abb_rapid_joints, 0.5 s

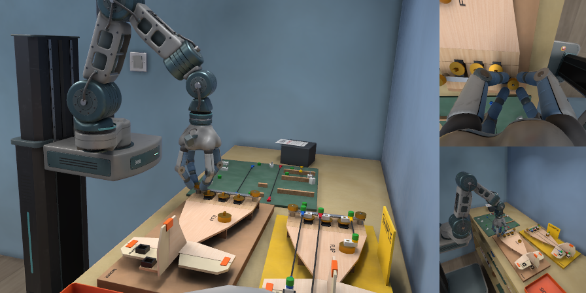R joints 67 -77 10 130 0 40 -132, 415 -100 883, 0 0 -100, -79 62 0, 28, tips 0 -23 158, 24 0 158, 0 23 157, -23 0 157. Torso joints 576. Base. Camera 848 -1126 1254, -34 91 -24, 93 35 4
MoveAbsJ [66.6,-76.6,9.8,129.8,-0.1,40.3,-131.7], vmax, fine, tool0;
g_MoveTo 27.6;
Set_thumb [0.0,-23.5,157.5];
Set_index [23.9,0.0,157.9];
Set_middle [0.0,23.1,157.4];
Set_ring [-23.1,0.0,157.2];
Set_torso [575.7];
Set_base [0.0,0.0,0.0];

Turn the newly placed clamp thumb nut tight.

MoveAbsJ [66.5,-76.6,9.8,129.9,-0.1,40.3,-152.1], vmax, fine, tool0;
g_MoveTo 5.0;
Set_thumb [0.0,-15.0,157.6];
Set_index [17.9,0.0,156.9];
Set_middle [0.0,19.4,157.6];
Set_ring [-16.8,0.0,157.2];
